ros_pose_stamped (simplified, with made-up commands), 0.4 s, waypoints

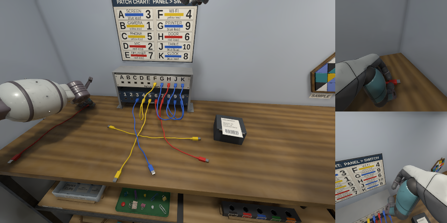R 839 -131 501, 41 34 -84, 64 -77 0, 14, tips 24 34 133, 26 82 136, 9 54 93. L 1047 428 5, 53 -19 -83, -30 -95 2, 1, tips 25 -41 133, 27 -71 135, 9 -54 86. Base. Head -5 34. Camera 264 -7 459, 83 -7 -56, -9 -100 0
right_pose: {position: {x: 0.8387, y: -0.1313, z: 0.5007}, orientation: {x: -0.903, y: -0.326, z: -0.264, w: 0.095}}
right_gripper: {position: 0.0136}
right_thumb: {thumb_x: 0.0240, thumb_y: 0.0345, thumb_z: 0.1331}
right_index: {index_x: 0.0256, index_y: 0.0825, index_z: 0.1356}
right_middle: {middle_x: 0.0085, middle_y: 0.0545, middle_z: 0.0929}
left_pose: {position: {x: 1.0466, y: 0.4281, z: 0.0051}, orientation: {x: 0.945, y: -0.144, z: 0.288, w: 0.054}}
left_gripper: {position: 0.0007}
left_thumb: {thumb_x: 0.0245, thumb_y: -0.0412, thumb_z: 0.1328}
left_index: {index_x: 0.0270, index_y: -0.0708, index_z: 0.1355}
left_middle: {middle_x: 0.0086, middle_y: -0.0537, middle_z: 0.0857}
base: {forward: 0.0000, left: 0.0000, turn_left: 0.000}
head: {pan: -0.086, tilt: 0.592}

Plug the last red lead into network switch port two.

right_pose: {position: {x: 0.8385, y: -0.1314, z: 0.5011}, orientation: {x: -0.903, y: -0.326, z: -0.265, w: 0.095}}
right_gripper: {position: 0.0132}
right_thumb: {thumb_x: 0.0239, thumb_y: 0.0351, thumb_z: 0.1331}
right_index: {index_x: 0.0252, index_y: 0.0817, index_z: 0.1354}
right_middle: {middle_x: 0.0083, middle_y: 0.0545, middle_z: 0.0933}
left_pose: {position: {x: 1.0379, y: 0.4096, z: 0.0840}, orientation: {x: 0.946, y: -0.141, z: 0.289, w: 0.048}}
left_gripper: {position: 0.0000}
left_thumb: {thumb_x: 0.0254, thumb_y: -0.0452, thumb_z: 0.1318}
left_index: {index_x: 0.0280, index_y: -0.0658, index_z: 0.1335}
left_middle: {middle_x: 0.0086, middle_y: -0.0539, middle_z: 0.0791}
base: {forward: 0.0001, left: -0.0001, turn_left: 0.000}
head: {pan: -0.085, tilt: 0.592}
